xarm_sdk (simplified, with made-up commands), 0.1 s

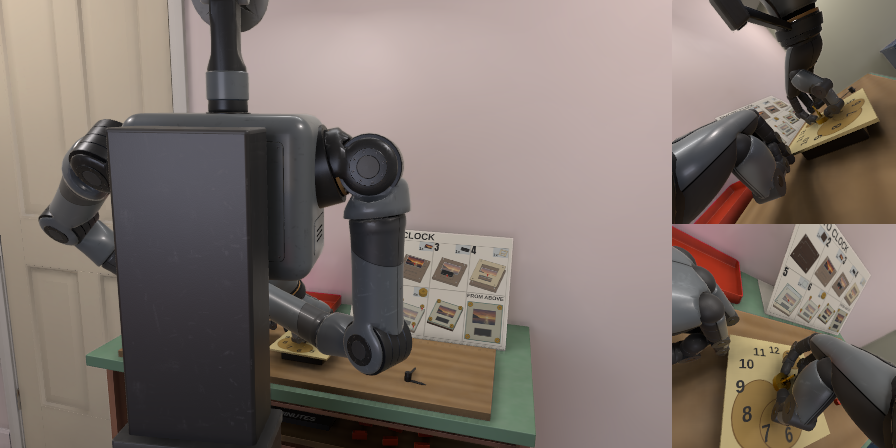R 391 -71 871, 0 0 -100, 66 -75 0, 10, tips 17 27 107, 25 63 108, 6 44 72, -13 40 65. L 463 6 872, 16 -60 -78, -20 76 -62, 0, tips 23 -44 81, 23 -47 124, 6 -44 75, -13 -40 67. Base. Camera -789 -277 1406, 97 12 -21, 13 -99 1
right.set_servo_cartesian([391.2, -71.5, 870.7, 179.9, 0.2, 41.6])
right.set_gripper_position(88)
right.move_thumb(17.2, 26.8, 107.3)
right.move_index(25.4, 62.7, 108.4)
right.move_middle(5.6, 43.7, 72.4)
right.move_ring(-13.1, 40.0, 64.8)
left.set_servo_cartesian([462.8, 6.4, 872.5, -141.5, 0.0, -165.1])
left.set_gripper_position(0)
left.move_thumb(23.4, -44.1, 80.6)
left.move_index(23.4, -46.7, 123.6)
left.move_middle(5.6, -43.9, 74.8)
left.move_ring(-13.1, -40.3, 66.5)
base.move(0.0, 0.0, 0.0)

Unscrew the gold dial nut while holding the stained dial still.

right.set_servo_cartesian([392.4, -72.3, 870.6, 179.9, 0.2, 43.6])
right.set_gripper_position(0)
right.move_thumb(18.0, 33.6, 104.7)
right.move_index(25.4, 56.7, 106.4)
right.move_middle(5.6, 43.7, 69.4)
right.move_ring(-13.1, 40.0, 61.8)
left.set_servo_cartesian([463.9, 6.6, 872.3, -141.6, 0.0, -165.1])
left.move_thumb(23.5, -44.0, 80.9)
left.move_index(23.3, -46.9, 124.0)
left.move_middle(5.6, -43.9, 74.7)
left.move_ring(-13.0, -40.3, 66.4)
